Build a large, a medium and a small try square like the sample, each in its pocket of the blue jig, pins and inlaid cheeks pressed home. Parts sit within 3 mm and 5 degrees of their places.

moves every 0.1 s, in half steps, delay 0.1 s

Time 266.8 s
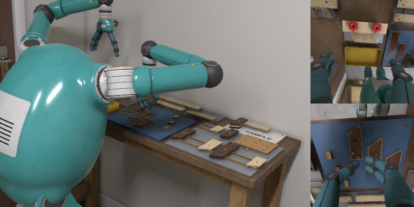C520 R504646638500600500422500562012t500484646i512514647m488514647e558597587 L453605696500600500579500439126t500575645i512426647m488426647e382570706

Rt500463506i500539505m500539505
Rt500452501i500548501m500548501
Rt500457496i500544496m500545496
Rt500474494i500528494m500529494
Rt500486496
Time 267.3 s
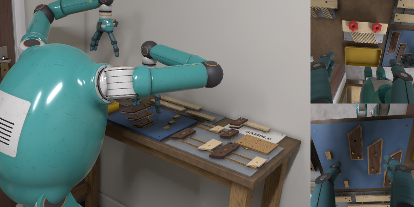C520 R504646638500600500422500562113t500434649i512565650m488565650e558597587 L453606696500600500579500439126t500575645i512426647m488426647e382570706

hold
hold
hold
R514500488500508500500
R532500474499516502500m500499500
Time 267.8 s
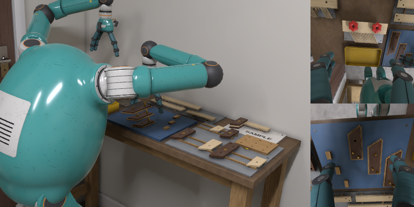C520 R504646637500600500422500563126t500425646i512573647m488574647e558597587 L453606696500600500579500439126t500575645i512426647m488426647e382570706

R550500458499524502500t500504501i500497501m500496501e519486429
R562502449497532500500t500502500i500499500m500498500e520482412
R568502444497536500500t500506502i500495502m500495502
R568500444497534500500t500500499i500499499m500500499
R568502444497534500500t500505501i500496501m500496501
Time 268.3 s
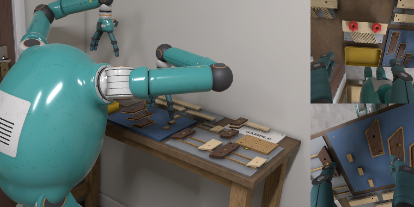C520 R522646623498600499445500583123t500430647i512570648m488570648e563593561 L453606696500600500579500439126t500575645i512426647m488426647e382570706

R569502447497536500500t500499499i500500499m500501499
R569500447497536500500t500506501i500496501m500495501
R568500444496534499500t500498499i500502499m500501499
R568500444496534499500t500503500i500498500m500498500
R568502444496536499500t500497499i500502499m500502499
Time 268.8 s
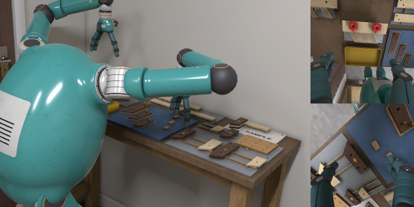C520 R539646610497600497472502596119t500432647i512568647m488568647e561588541 L453606696500600500579500439126t500575645i512426647m488426647e382570706

R570502445497536498500i500500499
R567500446497534498500t500499499
R567500446497534500500t500500499m500500499
R568502444497534500500m500499500
R568502444496536499500t500505501i500496501m500496501
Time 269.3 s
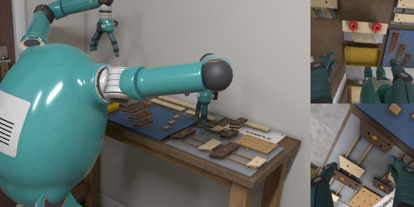C520 R560647593495600495509505599120t500431646i512568646m488568646e552579522 L453606696500600500579500439126t500575645i512426647m488426647e382570706

R567500446496534499500t500501500i500499500m500499500
R569500447497534498500t500505501i500496501m500496501
R567502446495534496500t500500499i500499500m500499500
R568502444494536498500t500505501i500495501m500496501
R568502444496536499500t500499499i500500499m500500499
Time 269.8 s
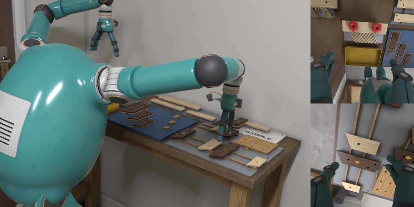C520 R577647579495600493539508592113t500435646i512565647m488565647e548575518 L453606696500600500579500439126t500575645i512426647m488426647e382570706

R565504449497532498500t500504501i500496501m500496501
R557506456497528498500t500498499i500502499m500501499
R539516469497520498500
R521524483497510498500t500497499
R508520493498504499500i500501500
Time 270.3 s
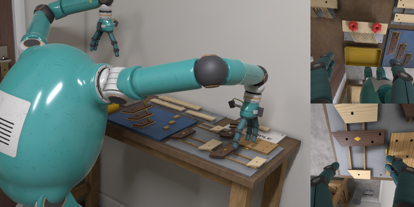C520 R592650568493599492561510579112t500435646i512565647m488564647e548575517 L453606696500600500579500439126t500575645i512426647m488426647e382570706

Rm500501500
R499502502
hold
hold
hold
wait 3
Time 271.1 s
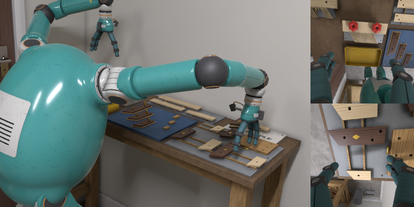C520 R592652568494599492562510578114t500434645i512565647m488565647e548576517 L453606696500600500579500439126t500575645i512426647m488426647e382570706

R495508504
R488516509
R491518508
R496516505
R498514503
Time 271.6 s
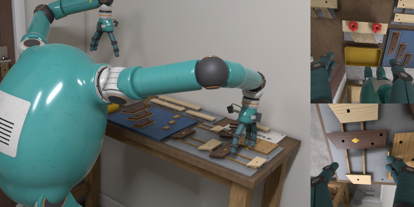C520 R591655569494599492562510578114t500434645i512565647m488565647e549577518 L453606696500600500579500439126t500575645i512426647m488426647e382570706

R500510503
R503508502
R503506502
R502504501
R502502501
